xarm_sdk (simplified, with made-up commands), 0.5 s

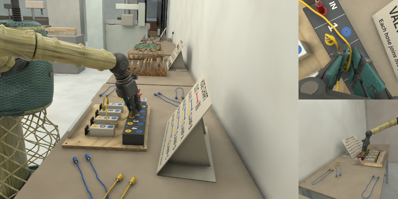R 700 -355 101, 28 25 -92, 68 -73 1, 12. Base. Camera 747 -1374 501, 1 94 -33, 100 -1 3
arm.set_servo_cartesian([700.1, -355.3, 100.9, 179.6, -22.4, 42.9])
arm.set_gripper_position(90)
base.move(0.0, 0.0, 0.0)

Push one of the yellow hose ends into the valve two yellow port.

arm.set_servo_cartesian([697.5, -358.0, 94.1, 180.0, -26.6, 42.8])
arm.set_gripper_position(54)
base.move(0.1, 0.0, 0.0)
